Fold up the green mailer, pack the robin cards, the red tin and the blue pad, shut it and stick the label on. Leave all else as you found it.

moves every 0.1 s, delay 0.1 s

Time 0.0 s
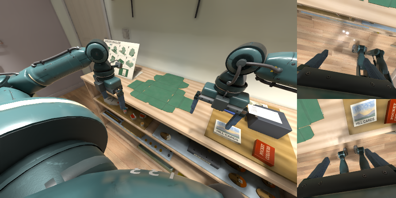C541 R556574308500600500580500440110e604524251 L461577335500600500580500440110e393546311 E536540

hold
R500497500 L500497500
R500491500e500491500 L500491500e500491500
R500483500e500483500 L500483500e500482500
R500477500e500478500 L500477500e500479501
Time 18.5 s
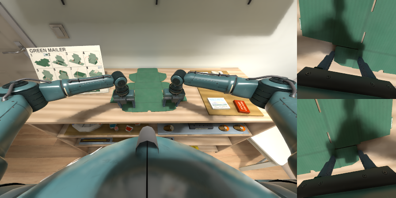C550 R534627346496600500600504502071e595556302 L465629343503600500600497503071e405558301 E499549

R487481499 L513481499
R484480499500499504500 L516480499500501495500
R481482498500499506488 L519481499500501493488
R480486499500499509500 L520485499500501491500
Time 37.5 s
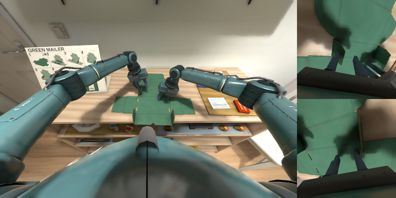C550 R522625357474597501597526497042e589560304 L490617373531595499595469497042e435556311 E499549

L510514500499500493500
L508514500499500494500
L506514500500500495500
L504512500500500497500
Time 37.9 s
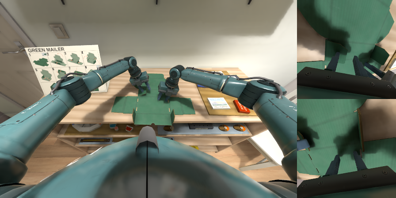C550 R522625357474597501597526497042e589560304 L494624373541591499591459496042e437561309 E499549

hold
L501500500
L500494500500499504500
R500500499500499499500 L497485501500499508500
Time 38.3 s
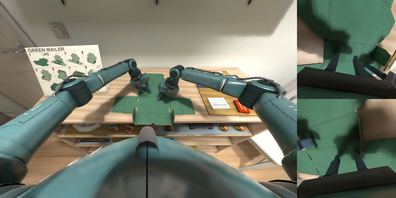C550 R522625357474597501597526497042e589560304 L494625373541591498591459497042e438562309 E499549

R500488496502494497500 L493478501501500511500
R500475493505489495500e505482502 L488476501501500513500e500477506
R500467492506487494500e506477503 L483475500501500514500e498474505
R500470492505488494500 L482477500501500513500e498479504
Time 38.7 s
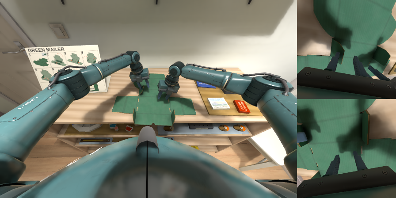C550 R522618354479598504597520509042e590556304 L491615374525597499597475497042e438555311 E499550

R500483496503493497500 L488487501500500508500
R500495499 L496496501
hold
hold
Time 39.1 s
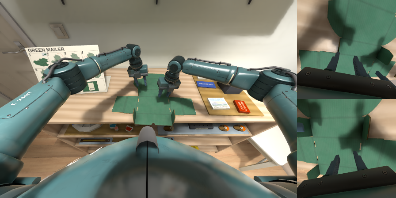C550 R522612353483598506597516519042e591551305 L487610374515599499599485497042e437549312 E499549

hold
hold
hold
R502497498503493497540 L500500492502508498540
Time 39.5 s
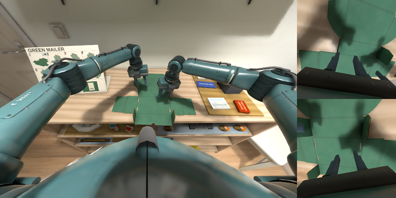C550 R522612353483598506597516518042e591551305 L487610374516599499599484497042e437549312 E499549

R504493496506486495540 L499499485503515496540
R505491495507483494540 L497498483504517495540
R505493495507483494540 L499498483504518495532
R504495493507484494540 L500498483504518495500
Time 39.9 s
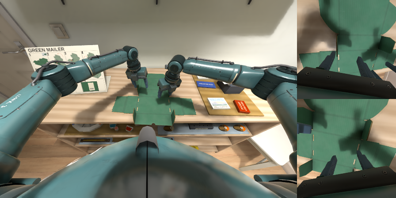C550 R524609351488599511592507539066e593549304 L486610368521598501595480475071e429550311 E499549

R502495491507484494537 L499499483504518495500
R500497488506484494500 L499499483504518495500
R498499486506484493500 L500499484504517495500
R496501484506483493500 L501500485504517496500
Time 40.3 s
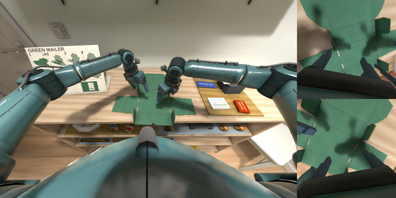C550 R524608346495598520578491562107e595546304 L486609360529596501581476446089e418553307 E499549

R495503482505483493500e497495502 L502502486504517496500
R494503481505484493500e497494502 L503503489505517496500e491502496
R493503480506484493500 L505505491506517496500
R493504480505484493500 L506507492506517496500
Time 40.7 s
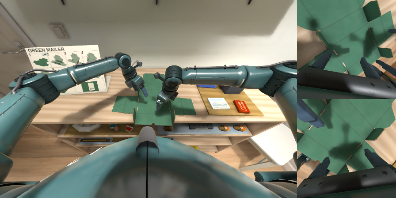C550 R522609338499596527561479576108e594545304 L487610355534594500565477428089e414555306 E499549

R494504481505483493500 L508509493506517496500
R494504481505483493500 L509510496507517496500
R494505481505484493500 L511511497507517496500
R494509482505484493500 L511511498507517496500
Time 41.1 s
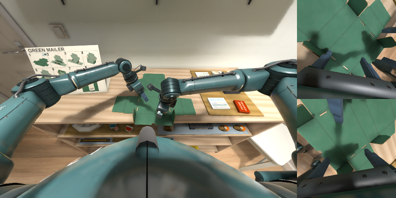C550 R519611330502594535537467587108e592544305 L491614353539592500543482411089e413558305 E499549

R495514482504483493500 L511512498507517496500
R496517483503483493500 L511512498507516496500
R496517484503484493500 L511512497508516496500
R498511490502491496500 L511511497508517496500
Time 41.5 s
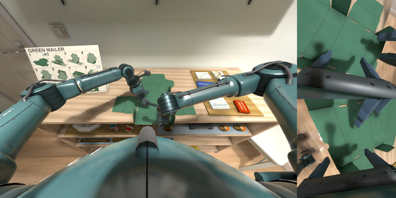C550 R517617322502591541510459591108e588546307 L496619352545590499518490402089e415562304 E499549

R499504497500497499500 L510512498507516497500
L508515499505512497500e506506500
Re499496501 L505517499503507498500
L502519499502503499500
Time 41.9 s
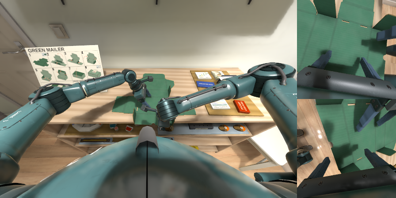C550 R517619321502591542504458591108e586547308 L500626351548587498496500400089e418566304 E499549

L501520499
L500515500
hold
hold
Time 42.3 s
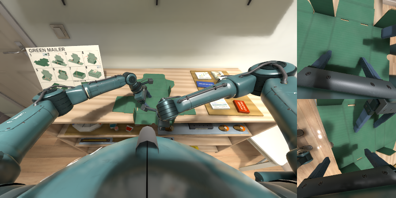C550 R517619321502591542504458590108e586546309 L500628352550587498495500400089e419568304 E499549

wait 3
R501501502
R501501503
hold
hold
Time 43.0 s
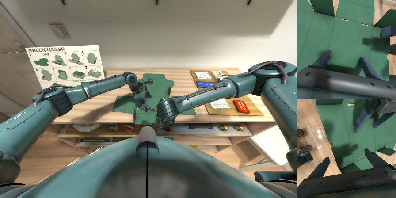C550 R517619321502591542504458591108e587546308 L500628351550587498495500400089e419568304 E499549

hold
R501514503
R501525507
R501519515
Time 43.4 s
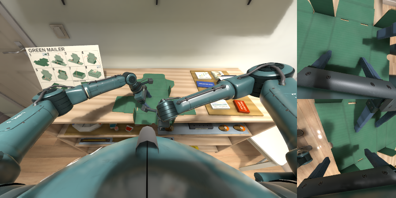C550 R517623322502591542504458591108e586548308 L500628351550587498495500400089e419568304 E499549

R501505521
R501496517
R500491509
R500486508
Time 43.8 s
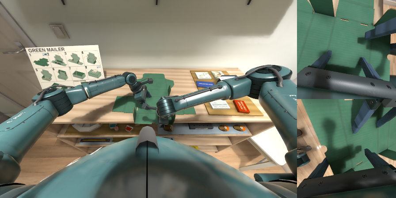C550 R517625327502591541504459591108e586549308 L500628352550587498496500400089e419568304 E499549

R500483509501501500500
R500482512498501500500
R500483516493501500500
R500488521489501500500
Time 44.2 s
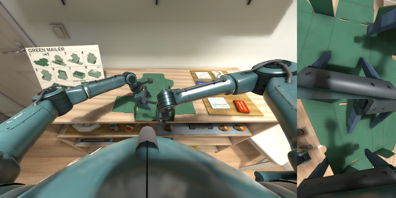C550 R517618329502593537504462593108e587545308 L500628352550587498496500400089e419568304 E499550

R500493524487501501500
R501500526486501501500e496496502
R500507526486501501500e490501504 L500515496
R501516526488501501500
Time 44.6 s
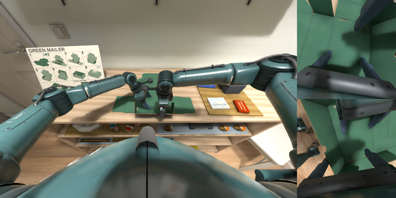C550 R517615338501599512504488599108e586542309 L500628352550587498496500400089e419568304 E499549

R502523520489501501500
R501525513492501500500
R501527507495500500500
R501527504498500500500
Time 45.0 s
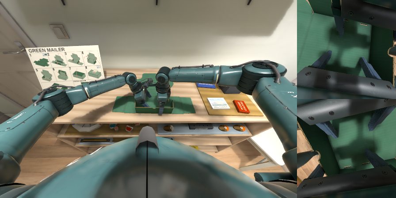C550 R518623343500600498505502600108e581547310 L500628352550587498496500400089e419568304 E499549

R501524503
R500517502
hold
R501515501
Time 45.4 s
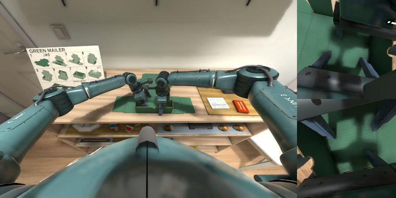C550 R518628344500600501505499600107e580551311 L500629353550587499496501400088e419568305 E499549

hold
hold
L499495499500500502500
L498478504500499503500
